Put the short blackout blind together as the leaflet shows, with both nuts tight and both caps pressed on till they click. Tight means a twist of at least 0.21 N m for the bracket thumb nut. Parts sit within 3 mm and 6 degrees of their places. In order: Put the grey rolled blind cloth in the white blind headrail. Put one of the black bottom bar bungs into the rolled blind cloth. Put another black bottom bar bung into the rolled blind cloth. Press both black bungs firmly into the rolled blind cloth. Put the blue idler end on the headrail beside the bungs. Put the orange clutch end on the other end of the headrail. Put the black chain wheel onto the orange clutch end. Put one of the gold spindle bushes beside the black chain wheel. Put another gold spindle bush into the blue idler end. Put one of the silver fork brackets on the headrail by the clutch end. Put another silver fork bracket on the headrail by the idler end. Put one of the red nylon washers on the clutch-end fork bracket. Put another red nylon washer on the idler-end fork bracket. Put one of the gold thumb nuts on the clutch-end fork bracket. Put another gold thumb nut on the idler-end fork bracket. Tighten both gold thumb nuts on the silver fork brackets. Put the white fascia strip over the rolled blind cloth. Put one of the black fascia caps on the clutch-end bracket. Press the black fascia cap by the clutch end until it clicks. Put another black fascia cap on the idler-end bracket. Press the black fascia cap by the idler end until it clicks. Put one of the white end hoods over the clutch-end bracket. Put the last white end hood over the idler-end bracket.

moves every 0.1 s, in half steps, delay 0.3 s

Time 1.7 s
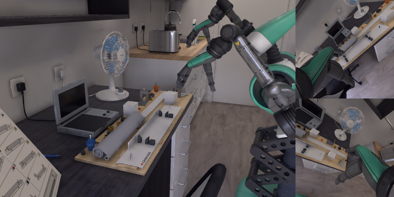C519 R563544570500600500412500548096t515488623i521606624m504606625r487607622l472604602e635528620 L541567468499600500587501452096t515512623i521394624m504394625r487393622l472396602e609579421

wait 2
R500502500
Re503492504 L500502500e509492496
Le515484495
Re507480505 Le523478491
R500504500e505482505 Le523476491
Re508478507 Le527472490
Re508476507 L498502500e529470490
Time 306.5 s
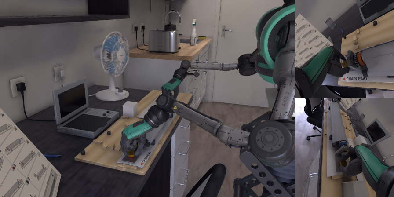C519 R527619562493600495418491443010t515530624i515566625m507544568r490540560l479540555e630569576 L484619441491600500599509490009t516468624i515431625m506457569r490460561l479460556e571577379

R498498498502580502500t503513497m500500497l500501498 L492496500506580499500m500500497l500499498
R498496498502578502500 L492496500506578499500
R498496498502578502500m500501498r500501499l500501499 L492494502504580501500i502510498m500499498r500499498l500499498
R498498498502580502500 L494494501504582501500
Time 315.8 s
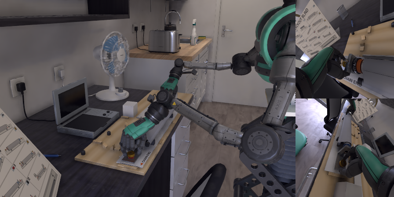C519 R527618562495599491448489415020t515523624i515571625m506544574r490540566l478539559e621568575 L483618442491600496595510531021t516477624i515428626m507456574r490460566l479460559e572584391

Rt500504500i500496500 Lt500495500i500501500
Rt500504500i500501500 Li500499500
Rt500503499i500497499 Lt500496500
Rt501508498i501491498m500500498r500500498l501500499 Lt500496500
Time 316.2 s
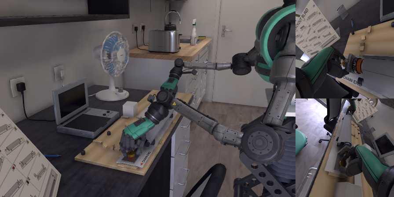C519 R527618562495599491448490415013t515528624i515568625m506544574r490540566l478539559e621568575 L483618442491600496595510531015t515472624i515427625m507456574r490460566l479461559e572584391

Rt501513496i502484496m500500497r500500497l501500497 Lt500496500
Rt501514496i502484496m500500497 Lt500500499
Rt502515496m500500497r500500497 Lt501495498i501506499m500500499l500499499
Ri502485496m500500497r500500497l501501498 Lt501489496i501512498m500500497r500500497l501499498
R500498500500506500500m500500497l501501498 L500498498500504500500t502485495i502515497l501499497
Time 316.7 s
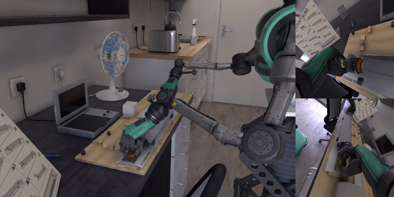C519 R527618562495599491448490415010t515530624i515567625m506544572r490540564l479539557e621568575 L484618442491600496595510531011t515467625i515426625m507456574r490460566l479461559e572584391

R500500500502542500500m500500497r500500497l500501498 L499500496502540500500m500500497r500500497
R502502500504584499500 L497500495502584500500m500500497r500500497l500500498
R503500495502604502500m500500497r500501497l500500498e590524491 L497498495502610500500t501485495m500500497l500500498
R501500494500606502500e573536470 L495498497504612499500m500500497r500500497l500500498
R499500494500598502500m500500497r500501498l500501498 L496498499504602499500m500500497l501499498
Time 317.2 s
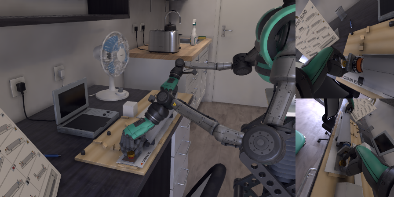C519 R527618562495600492439490422010t516530624i515566625m506544568r490540560l479540554e624569576 L483619442491600497597509522009t515466624i516430625m507456571r490460563l479460557e573583388

R497500496500588502500 L494496499504592499500m500500497r500499497l500499498
R497500496503582504500e508554433 L494496499506584499500
R497498496502582502500m500501498r500501499 L494496499506582499500t500486496i501510498m500500497r500499498l500499498
R496498499502584502500 L494496501506584501500
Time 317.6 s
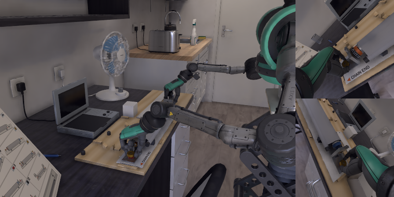C519 R527618562492600498402492481010t515530624i515567625m506544565r490541558l478541552e639574572 L484619441493600503586508450008t516466624i516431625m507456567r490460560l479460554e570567369

R496498499502586502500 L495496503506588501500t500485495m500499498r500499498l500499498
R496498499502596502500t502515495r499501499l500500499 L495496503506600499500
R496498499502600500500 L495494507506606499500
R498498498502570500500 L496492509504574499500
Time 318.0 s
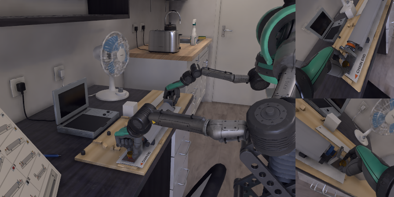C519 R527619562492600503408491538011t515530624i515566625m506545563r490542557l478542551e638585557 L483619440497600507544508411009t516467624i516431625m507456564r490459557l478459552e562560368

R498498498502530500500
L502494508t497485495r499499500
hold
L502494508502502500500
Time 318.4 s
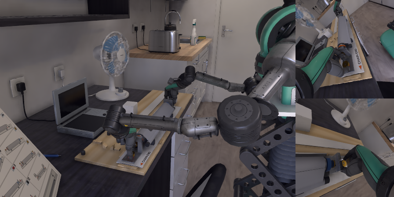C519 R527619562495600508446491584011t514529624i515566625m506545562r490542556l478542551e627591540 L482619439503600509483510402009t518467624i516432625m507455563r490458556l478458551e550562382

hold
hold
hold
hold
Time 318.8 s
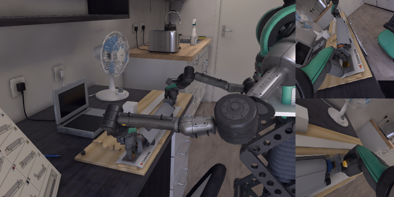C519 R527619562496600509448490585011t514530624i515566625m506545562r489542556l478542551e626591539 L482619439503600509481509402010t516468624i515432625m507455563r490457556l478458551e549562383

Li501508498
hold
Rt504515496r500501500
hold
Rt503512497i501489497 L500494508502500502500t498488496i501506498
R500498500500494500500t501504499i501496499r500499500 L500494508502494502500t499496499i500502500
R500498500500482500500t499500500i500501500e515496521 L499494506502482500500t500501500i500499500
R502498502500448500500t499499500i500501500 L499498504500446500500i500498500
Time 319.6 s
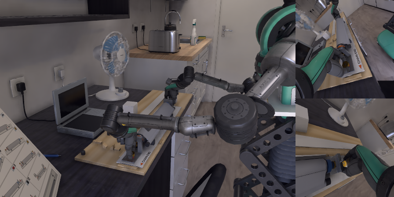C519 R527619562496600509448490585011t515530624i515566625m506545562r490543556l478542551e626591539 L482619439503600509480509402010t516468624i515432625m507455563r490457556l478458551e549562383

R503500504500414498500t500498500i500502500 L501500504498410500500t500500499i500497500
R505500503498400498500t500498500i500503500 L505500503496398501500t500500499i500497500
R505500503498404500500t500496500i500504500 L507500505498402502500t501501499i500497500e560494444
R503502504496410501500i500502500 L505500505500408502500t500501500i500499500e558524475
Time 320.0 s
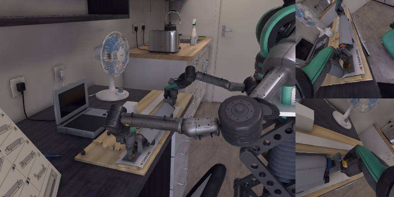C519 R526618561494600508435490575013t514528625i515567625m506545562r490542556l478542551e630590544 L482619440501600510497510401014t516472625i515432625m507455563r490457556l478458551e553562379

R503502504496412499500t500497500m500499503r500499502l501499502 L503502504500410502500i500501500e555546501
R501500504498412498500m500499506r500499503l501498505 L502502502498410500500t500502500i500503500m500500501r500500501l500500501
R501500506498406498500r500499507l500499504 L502500502496402501500t500503500i500502500m500501503r500501502e546576554
R502500508498400498500m500500506r500499506l500499503 L502500502496394503500t500504500i500500501m500501506r501503503l501503503
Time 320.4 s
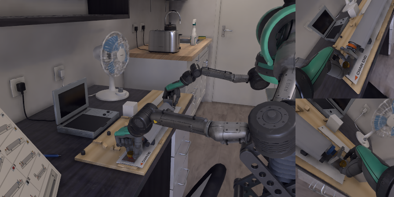C519 R527619562491600503402491518019t514524625i515571625m506545562r490542556l478542551e639582562 L483619441495600508561509421016t516473624i515428625m507455563r490457556l478458551e565562368

R502498508496394499500m500500506r500500504l501498503 L500500502496386503500m500501506r501503503l501503503
R499498504494392499500m500500505r500500502l501499503 L501500504496386501500r500502503l501502503
R498496500494422501500m500500502r500500502 L503498504496420501500
R498498498496464501500m500500502r500500502l500500502 L503500504496464499500
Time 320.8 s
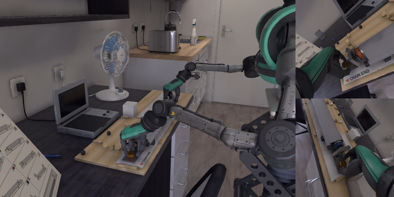C519 R527619562493600497411492454019t514523624i515571625m506544569r490541562l478540555e634571575 L483619441491600503597509477018t516476624i515430625m507456566r490459558l478459552e575577377

Li500502499r500499501l500500501
Ri500501500l500500501
R502498500i500501500 Lr500499501
Li500503499r500499501
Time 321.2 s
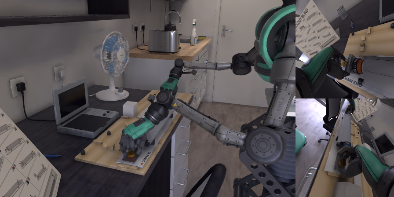C519 R527619562495599491447490416019t514523625i515571625m506543573r490540565l479539558e621568575 L483618442490600497594510531020t516477624i515428626m507456570r490461561l479461555e575586394

Rt501505500i500496500 Lt499497500i499500500m499500504r500500505l501500504
Rt501506500 Lt499496500i500499500r500500504
Ri500495500
Rt500505500i499500500 Lt500497500l500500501
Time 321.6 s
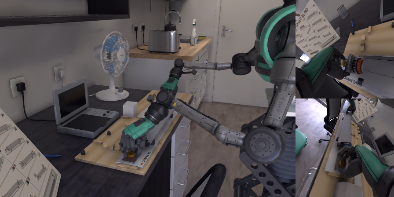C519 R527618562496599490447490416019t514523625i515571625m506543574r490541566l478539559e621568575 L483618442491600497594510532020t516477624i515428625m507456570r490460562l478461556e575586395

Rt500500499i500499500 Lt500497500i500499500
Rt500505498i501493498m500500499 Lt500497500
Rt501511497i502487497m500500497r500500497l501501498 Lt500497500
Rt501515496i502483495l501501497 Lt500497500
Rm500500497r500500497
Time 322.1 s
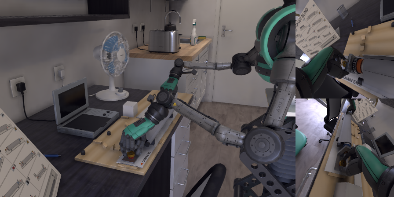C519 R527618562496599491447490416013t515528624i515569626m506543574r490541566l478539559e621568575 L483618442491600497594510531016t515472624i515426625m506457574r490460566l479461560e575586395

Rm500500497r500500497l501500498 Lt500498500
Rm500500497l500500498 Lt500498500
Rm500500497r500500497l500500498 Lt500498500
Rm500500497l500500498 Lt500497500
Rm500500497r500501497l500501498 Lt500501500
